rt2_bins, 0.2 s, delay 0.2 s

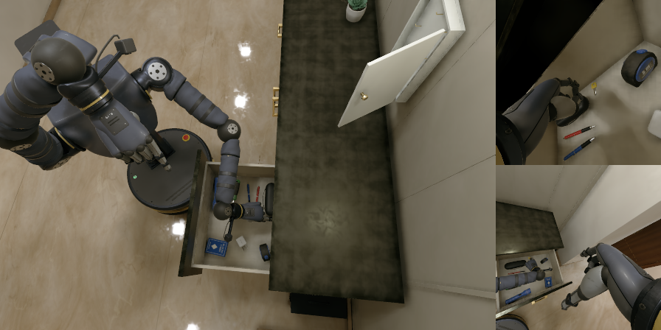R 479 67 762, 0 0 -100, 100 0 0, 72, tips 15 -12 123, 15 106 124, 6 43 74, -10 40 66, -22 39 60. L 636 191 89, -4 17 -98, -68 -73 -10, 0, tips 33 -79 95, 29 -110 122, 5 -40 64, -10 -37 59, -22 -38 55. Camera 820 109 1285, -31 16 -94, 64 76 -8

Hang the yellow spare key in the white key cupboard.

0 128 128 128 128 128 128 65 128 128 128 128 128 128 128 128 128 128 128 128 128 128 128 134 136 109 128 128 128 255 128 128 128 128 128 128 128 128 128 128 128 128 128 128 128
